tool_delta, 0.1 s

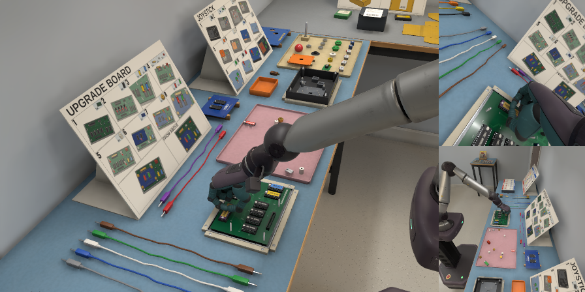R 1 675 705, 0 100 0, -93 0 38, 0, tips 17 40 106, 19 51 108, 7 44 69, -10 41 61, -21 40 55. Base. Camera 693, -2 57 82, 100 3 0

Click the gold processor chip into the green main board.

R499502501500500500501t501502499i500498499m500500500r500500500l500500500 B500500500
